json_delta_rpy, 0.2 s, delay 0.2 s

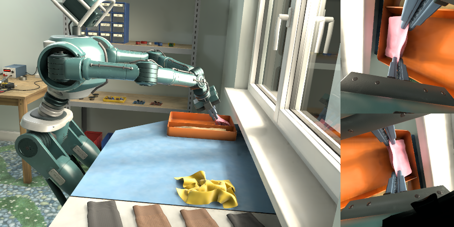R 648 93 808, 48 30 -82, 86 1 50, 3. L 649 183 806, 49 -6 -87, -87 -2 -49, 4. Base. Camera 524 -1411 1242, -5 96 -28, 100 7 6

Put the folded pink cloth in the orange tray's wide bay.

{"right": {"position": {"x": -8.7, "y": 0.4, "z": -12.1}, "rotation": {"roll": 0.4, "pitch": 0.4, "yaw": 0.0}, "grip": 0.00}, "left": {"position": {"x": -9.4, "y": 0.7, "z": -11.5}, "grip": 0.00}}
